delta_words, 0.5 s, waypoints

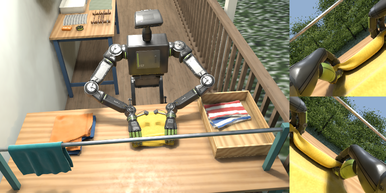R -69 1282 1023, 15 73 -67, 17 -68 -71, 6, tips 16 36 123, 21 57 126, 4 55 126, -13 49 122, -28 51 109. L 100 1282 1035, -9 73 -67, 8 68 73, 7, tips 16 -36 123, 21 -58 125, 3 -59 125, -13 -53 122, -28 -54 109. Base. Camera 2119, -2 66 75, 100 3 0

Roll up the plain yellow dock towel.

R right 1 up 10 near 21 tipaway 1 close 6t500510497i500491496m500494497r500500500l500500500 L right 2 up 9 near 20 tipaway 1 close 7t499491497i500506498m500504499r500501500l500500500 B500500500
